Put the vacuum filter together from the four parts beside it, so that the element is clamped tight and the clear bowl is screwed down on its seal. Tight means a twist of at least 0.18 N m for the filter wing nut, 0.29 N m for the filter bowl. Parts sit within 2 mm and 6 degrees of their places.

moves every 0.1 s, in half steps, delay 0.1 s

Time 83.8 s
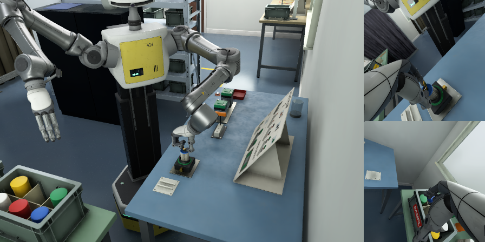C532 R379637466500600500544500410104t509490633i525612635m507613635r489613631e324544554 L496684490499600500581501441006t517465622i518433624m507453580r489456572e547611549

Li501505498
L499494502499482497500e509492505
L501488503499456497500i501506498
L501472503498454499500t501496499
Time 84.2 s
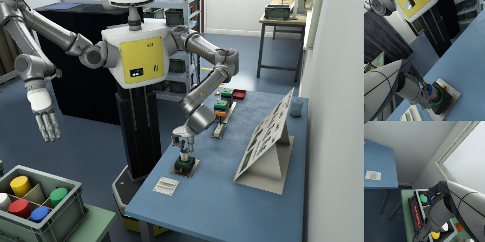C532 R379637466500600500544500410104t509490633i525612635m507613635r489613631e324544554 L496684490500600500580500440005t517465623i518434624m507453580r489456572e544611548

L502458505500466500500
L502458505500482500500
L503466504t500501500i500498501e504480502
L502480501i499497501
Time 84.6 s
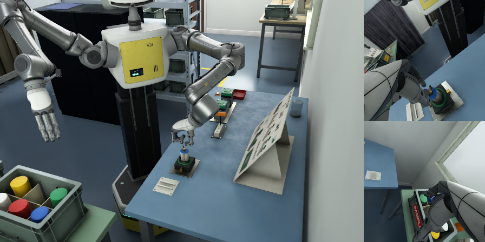C532 R379637466500600500544500410104t509490633i525612635m507613635r489613631e324544554 L495677490501600500591499458000t518461622i519438623m507453580r489456572e552606552

L502490501t499503501
hold
Lt500501500
hold
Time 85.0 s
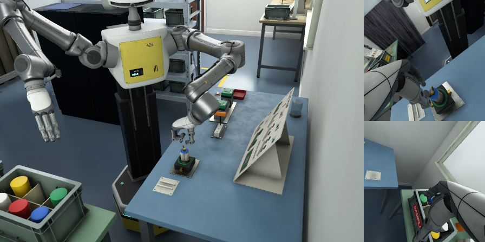C532 R379637466500600500544500410104t509490633i525612635m507613635r489613631e324544554 L496675490500600500591500458004t517464622i518435624m507453580r489456572e552604552

hold
hold
Lt499503503i500496503m499500504
Lt496516511i499480512m499495524
Lt493533512i501465512m498471546
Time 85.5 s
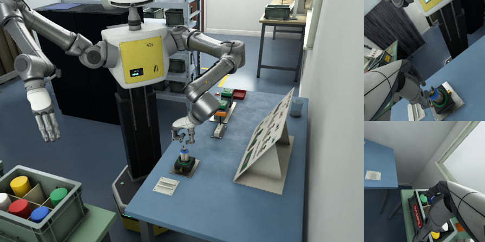C532 R379637466500600500544500410104t509490633i525612635m507613635r489613631e324544554 L496675490500600500591500458007t517466624i518432626m507453584r489456572e552604553

Lt493538507i506462506m498447547
Lt495530500i506478500m500444527
Li506490498m503467506
Li503497499m502484500
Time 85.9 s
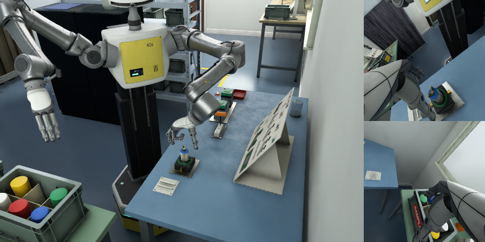C532 R379637466500600500544500410104t509490633i525612635m507613635r489613631e324544554 L496675490500600500591500458096t509507634i523392636m505397636r489456572e552604553

hold
L504492506499498502500t500497501i501496499m500504501
L511468517499488502500t501493501i500501499m500510500
L528446533500476500500t502490501i500505500m500511500
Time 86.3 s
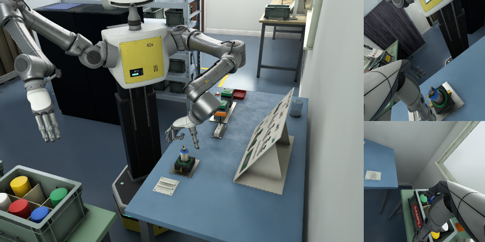C532 R379637466500600500544500410104t509490633i525612635m507613635r489613631e324544554 L496674491500600500591500459101t509508634i526391636m506392636r489456572e552603553

L556444562500460500500t502490500i500508500m500510500e583444579
L581456591500448500500t502491500i500509500m500505500e605442615
L595474608499440502500t501492500i500510500m500505500e610452644
L599490609501436503500t501497500i500502500e594458654
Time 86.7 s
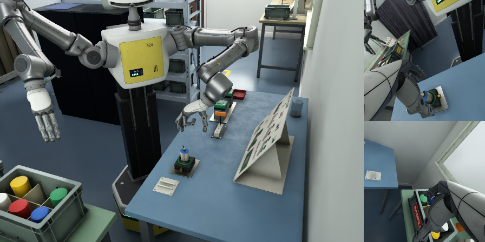C532 R379637466500600500544500410104t509490633i525612635m507613635r489613631e325544554 L508664505501600500599499489077t511495634i525401636m506403636r489456572e569593569

L602498607502430501500t500498500i500502500e575458660
L603500602502428501500t500499500i500500499r500500499e558460667
L603498601500424500500t500492500i500504500m500504499r500500498e542466672
L606500600500422500500t500499500i500499500m500501500r500501500e524470672
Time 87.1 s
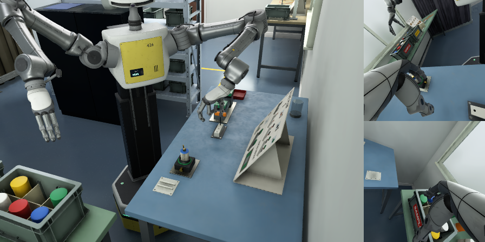C532 R379637466500600500544500410104t509490633i525612635m507613635r489613631e325544554 L530664526500600500592500539071t512492634i525405635m506406636r489456571e585583604

L610498597500418500500i500501500r500500501e507478670
L610498593500416500500e494492664
L613500587500416500500e484504654
L614500584500416500500
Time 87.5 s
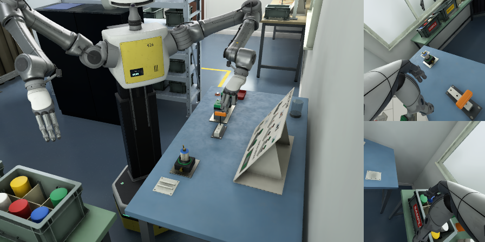C532 R379636466500600500544500410104t509490633i525612635m507613635r489613631e325544554 L552663546500600500553500585068t512491634i525406635m506407636r489457572e588579641

L619500579500414500500
L623500577500414500500
L625500571501414498500
L627500568501414498500
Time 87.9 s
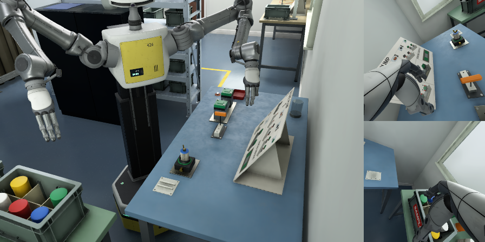C532 R379636466500600500544500410104t509490633i525612635m507613635r489613631e325544554 L577663563499600500494500600069t512491634i525406635m506407636r489456572e581580668

L632500563501416498500
L633500562501420498500
L635500556501422498500
L637500553501424498500
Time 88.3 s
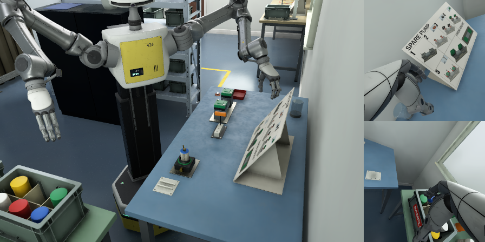C532 R380637466500600500544500410104t509490633i525612635m507613635r489613631e325544553 L604663576499600499439500580069t512491634i525406635m506407636r489456572e575579677

L637500548504428497500
L636502545504432497500
L635514543502436496500
L627530541502442496500
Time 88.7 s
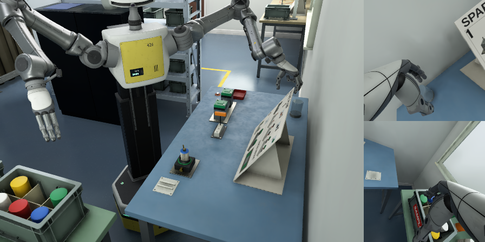C532 R380636466500600500544500410104t509490633i525612635m507613635r489613631e325544553 L633664586499600499408499540069t512491634i525406635m506407636r489456572e577579675

L591546529502456496500
L553554516502470496500e525514448
L522542505501484498500e517510462
L505520498
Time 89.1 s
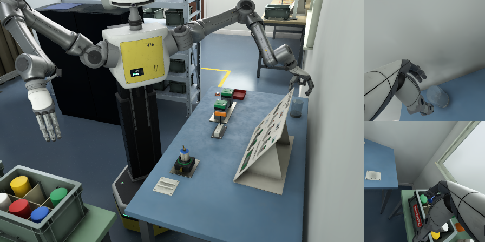C532 R380636466500600500544500410104t509490633i525612635m507613635r489613631e325544554 L649674592499600499401499512069t512491634i525406635m506407636r489456572e582582665

L497512501
L498502499501500498500
hold
hold
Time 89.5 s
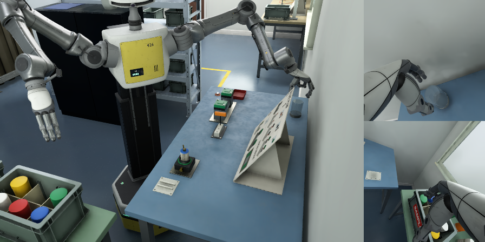C532 R380636466500600500544500410104t509490633i525612635m507613635r489613631e325544554 L650676592500600500401500511069t512491634i525406635m506407636r489456572e584583663

hold
L497498501
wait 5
L496498500
hold
hold
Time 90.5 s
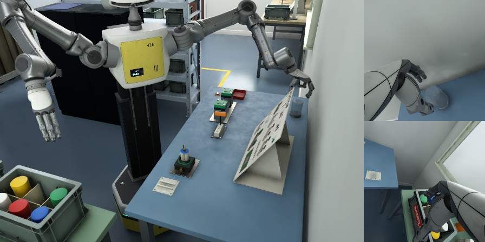C532 R380636466500600500544500410104t509490633i525612635m507613635r489613631e325544554 L649677591500600500401500511069t512491634i525406635m506407636r489456572e584583663

hold
L497524501
L496550503
L496556503
L498544504
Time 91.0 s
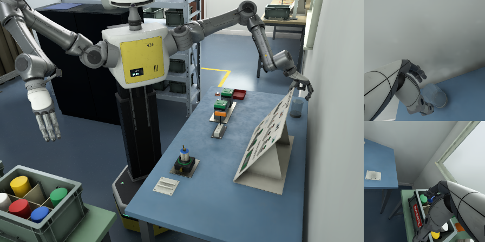C532 R379636466500600500544500410104t509490633i525612635m507613635r489613631e325544554 L649682591500600500401500511069t512491634i525406635m506407636r489456572e585585660

L499530502
L498516504
L497506501
hold
